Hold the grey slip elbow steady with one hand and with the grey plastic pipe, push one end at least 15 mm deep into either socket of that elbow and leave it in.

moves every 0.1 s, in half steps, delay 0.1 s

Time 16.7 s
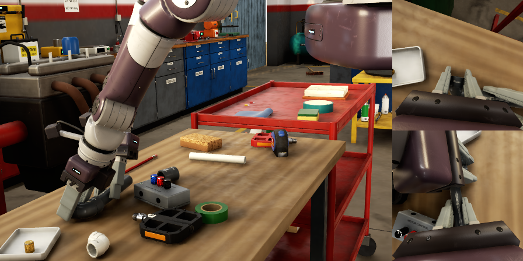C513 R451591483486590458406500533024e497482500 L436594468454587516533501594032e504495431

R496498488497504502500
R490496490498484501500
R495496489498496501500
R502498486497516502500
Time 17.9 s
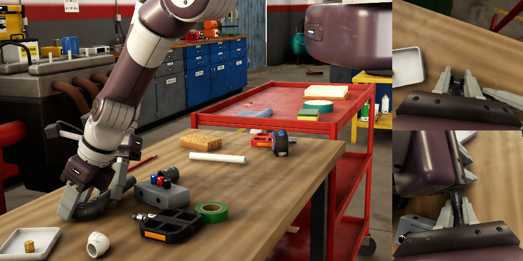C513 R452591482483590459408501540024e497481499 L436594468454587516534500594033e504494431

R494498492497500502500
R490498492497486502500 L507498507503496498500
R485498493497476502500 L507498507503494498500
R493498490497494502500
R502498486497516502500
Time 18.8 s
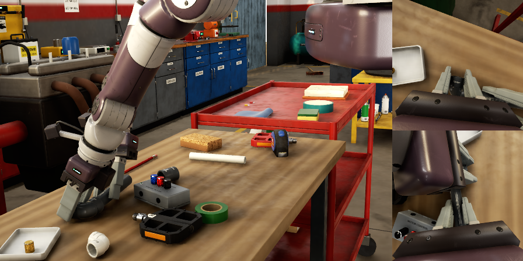C513 R451591482486590459406501533024e497482499 L436594468454588515531500595032e504495431

R496498488497504502500
R490496490497484502500
R494498487497496502500
R500498486497516502500
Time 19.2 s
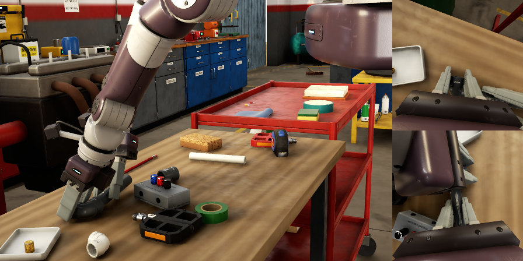C513 R451591482486590458406500533024e497482499 L436594468454588515531501595032e504495431

R496498488497502502500
R490498490497482502500
R495498489497496502500
R502498486497518502500
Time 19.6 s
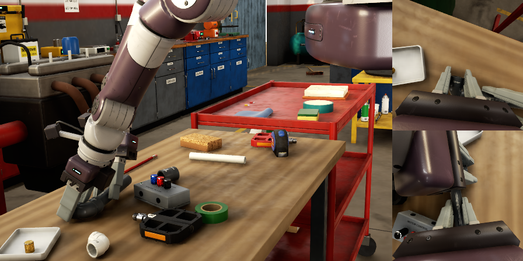C513 R451591482486590458405500533024e497482499 L436594468454588515531501595032e504495431

R496498488497504502500
R489498491497482502500
R492498489497496502500
R501498484497516502500
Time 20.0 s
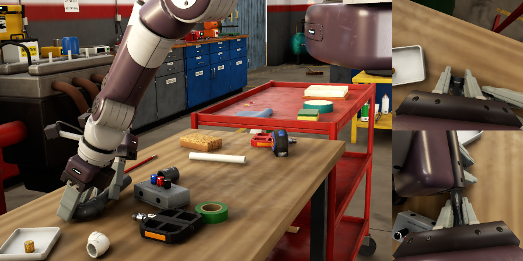C513 R451592482486590458406500533024e497483499 L436594468454588515531501595032e504495432

R498498487497504502500
R490496490497482502500
R492498489497496502500
R501498487497518502500
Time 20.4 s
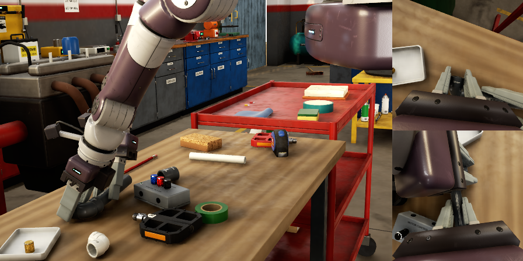C513 R451591482486590458406500533024e497482499 L436594468454588515531501595032e504495432

R502498486498520501500
hold
hold
hold
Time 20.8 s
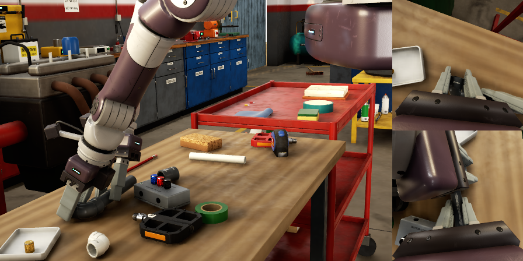C513 R452591481483590460409501541024e497481498 L436594468454588515532500595033e504494432

R489498491497484502500
R485498493497474502500
R493498490497494502500
R501498487497516502500
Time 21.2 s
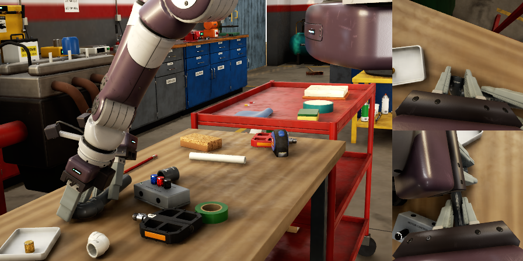C513 R451591482486590458406501533024e497482499 L436594468454588515531501595032e504495432

R498498487497504502500
R490498490497484502500
R493498490497496502500
R501498487497516502500
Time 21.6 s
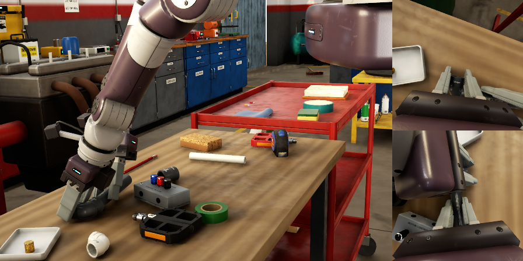C513 R451591481486590458406501533024e497482499 L436594468454588515531501595032e504495432

R496498488497504502500
R490498490497482502500
R495498489497496502500
R501498487497516502500
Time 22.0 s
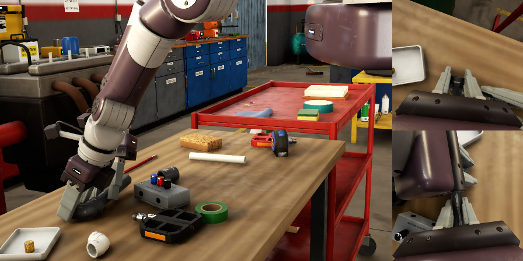C513 R451591481486590458406501533024e497483499 L436594468454588515531501595032e504495432

R496498488497504502500
R490498490498484501500
R494498487498496501500
R500498486497516502500
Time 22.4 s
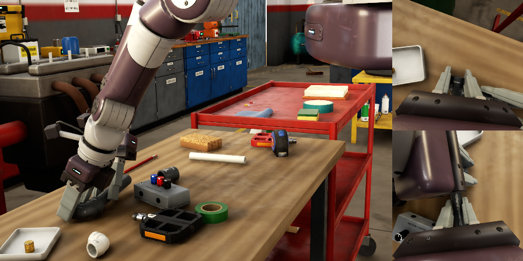C513 R450591481486590458406501533024e497482499 L436594468454588515531501595032e504495432

R496498488497502502500
R490498490497482502500
R495498489497496502500
R502498486497520502500
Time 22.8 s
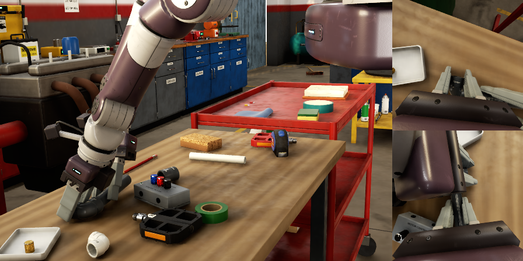C513 R450591481486590458406501533024e497483499 L436594468454588515531501595032e504495432

R502498486498520501500
hold
hold
hold
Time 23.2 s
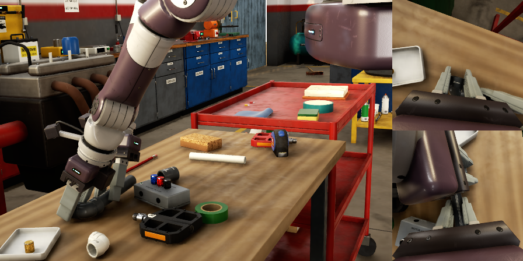C513 R451591480483590460409501540024e497481498 L436594468454588515532500595033e504494432

R498500494498500501500 L506496505503504500500
R502502499500498503500 L505496504501508502500
R503502500501498502500 L506498501500506500500
R502502503 L503498498499504498500
R502502503
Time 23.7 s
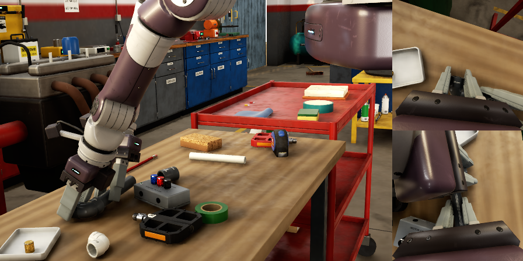C513 R451592481482590459408500540024e497481498 L436594468454587517536500593032e503493432

hold
R504502502 L504498495
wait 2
R504502499 L503498498
R503502498502502499521 L504498499502500499519
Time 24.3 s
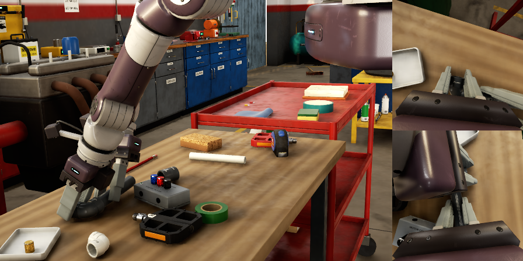C513 R451592481482589459408500539024e497481498 L436594469455588517536501593032e503493432

hold
hold
hold
hold
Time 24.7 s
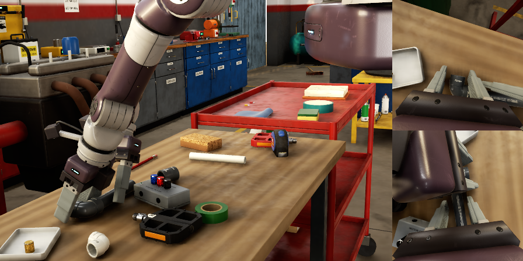C513 R451592481482590459408500540045e497482498 L437594469455588517536500593051e503493432

R504494499 L503492498
R504488502 L506486498
R506468508 L514468495
R509448516 L521450492
